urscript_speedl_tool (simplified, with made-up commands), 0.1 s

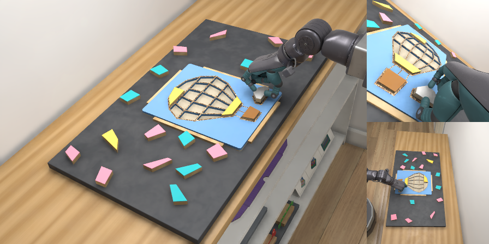R 141 785 944, -5 100 -3, -82 -2 57, 6, tips 18 28 104, 18 66 105, 7 32 71, -8 28 65, -17 31 57. Base. Camera 830, -6 68 73, 100 8 0

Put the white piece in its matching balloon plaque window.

speedl(in_tool([0.001, -0.002, 0.020, 0.00, 0.00, 0.00]), a=5)
rq_move(255)
set_thumb([0.000, 0.000, 0.000])
set_index([0.000, 0.000, 0.000])
set_middle([0.000, 0.000, 0.000])
set_ring([0.000, 0.000, 0.000])
set_little([0.000, 0.000, 0.000])
set_base([0.000, 0.000, 0.00])
